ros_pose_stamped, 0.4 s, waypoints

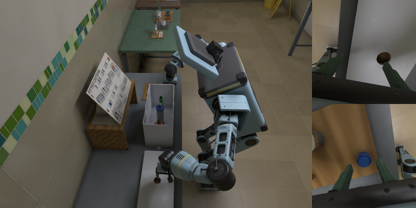R 376 -376 58, 0 0 -100, -100 8 0, 57. L 369 420 72, 1 -1 -100, 100 -1 1, 98. Base. Camera 338 1028 1264, 8 -71 -70, -100 -8 -4
right_pose: {position: {x: 0.3758, y: -0.3756, z: 0.0579}, orientation: {x: -0.680, y: 0.733, z: 0.001, w: 0.002}}
right_gripper: {position: 0.0572}
left_pose: {position: {x: 0.3690, y: 0.4202, z: 0.0721}, orientation: {x: 0.710, y: 0.704, z: 0.001, w: 0.006}}
left_gripper: {position: 0.0976}
base: {forward: 0.0000, left: 0.0000, turn_left: 0.000}

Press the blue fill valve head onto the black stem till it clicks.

right_pose: {position: {x: 0.3756, y: -0.3756, z: 0.0251}, orientation: {x: -0.683, y: 0.730, z: 0.001, w: 0.002}}
left_pose: {position: {x: 0.3690, y: 0.4202, z: 0.0720}, orientation: {x: 0.710, y: 0.704, z: 0.001, w: 0.006}}
